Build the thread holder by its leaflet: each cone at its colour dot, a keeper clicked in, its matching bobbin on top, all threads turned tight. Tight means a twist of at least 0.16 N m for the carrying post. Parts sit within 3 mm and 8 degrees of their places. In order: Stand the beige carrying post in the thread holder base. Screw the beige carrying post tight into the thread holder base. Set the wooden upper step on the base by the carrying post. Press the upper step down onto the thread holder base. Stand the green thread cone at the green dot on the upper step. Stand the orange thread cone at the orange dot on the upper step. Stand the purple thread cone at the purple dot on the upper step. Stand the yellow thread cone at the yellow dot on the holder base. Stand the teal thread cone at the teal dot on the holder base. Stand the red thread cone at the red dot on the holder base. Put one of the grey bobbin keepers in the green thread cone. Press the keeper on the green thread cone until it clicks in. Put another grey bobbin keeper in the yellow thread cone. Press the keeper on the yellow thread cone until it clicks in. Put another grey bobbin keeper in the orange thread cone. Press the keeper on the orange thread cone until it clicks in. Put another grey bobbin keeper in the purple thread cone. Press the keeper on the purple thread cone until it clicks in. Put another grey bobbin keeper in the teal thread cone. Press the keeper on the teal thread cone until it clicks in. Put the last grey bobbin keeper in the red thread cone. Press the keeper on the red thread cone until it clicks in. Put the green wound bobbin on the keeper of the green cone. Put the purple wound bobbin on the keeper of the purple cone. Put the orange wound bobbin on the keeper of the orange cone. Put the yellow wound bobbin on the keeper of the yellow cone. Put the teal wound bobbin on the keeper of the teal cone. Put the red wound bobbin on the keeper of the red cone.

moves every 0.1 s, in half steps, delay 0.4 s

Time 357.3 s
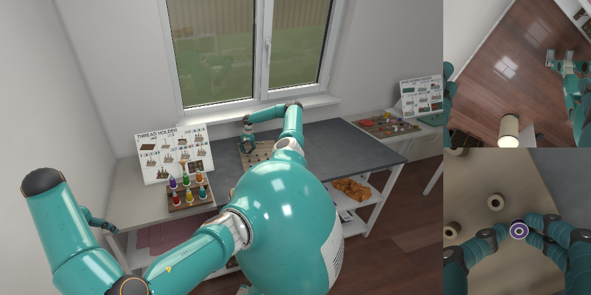C534 R527713556498600501410498543016t500483646i512515646m488516646e582622515 L399630333500600500560500580126t500575645i512426647m488426647e450594285

Rt500507497i500496498m500496498
Rt500511496i500495497m500495497
R497492499
R496472497i500494498m500494498
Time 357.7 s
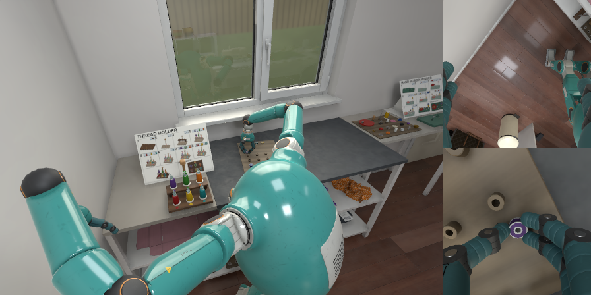C534 R527713556498600501410498543011t500484646i512512647m488512648e582622515 L399630333500600500560500580126t500575645i512426647m488426647e450594285

R482448485500496500500i500493498
R456432462500492500500
R434428443500490500500
R421430432498488501500
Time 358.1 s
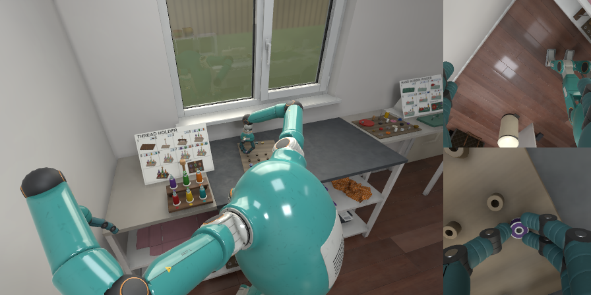C534 R526712556498600501410498543009t500486645i512512647m488513647e582622515 L399630333500600500560500580126t500575645i512426647m488426647e450594285

R414434427498484501500e464490509
R410438424500482500500e451490511
R410442424500482500500e445492512
R411446421499480498500e434496514
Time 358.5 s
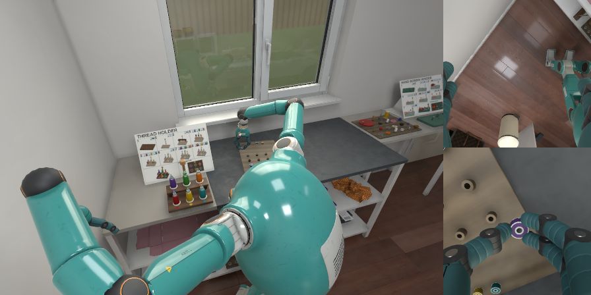C534 R518699549497600501408497538009t500486645i512512647m488513647e582619514 L399630333500600500560500580126t500575645i512426647m488426647e450594285

R409444422498478501500e428492510
R408448421498478501500
R409448422500476500500
R408448421500476500500
